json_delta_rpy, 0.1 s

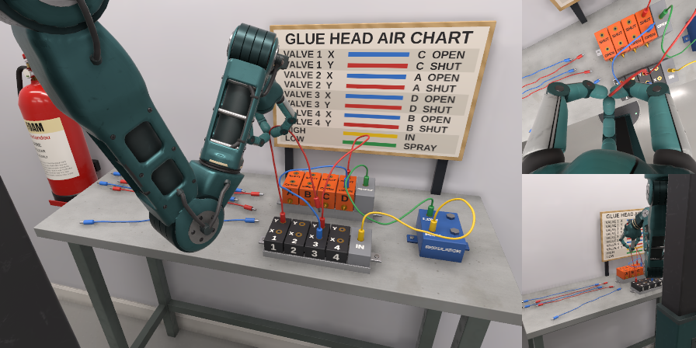R 450 -76 243, 38 -7 -92, -70 -67 -24, 6, tips 0 -11 137, 10 6 138, -10 6 137. Base. Camera -189 -326 534, 80 35 -48, 37 -93 -5

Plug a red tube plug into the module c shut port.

{"arm": {"position": {"x": 3.4, "y": 23.7, "z": 2.6}, "rotation": {"roll": -3.1, "pitch": -0.8, "yaw": 7.2}, "grip": 0.03}}
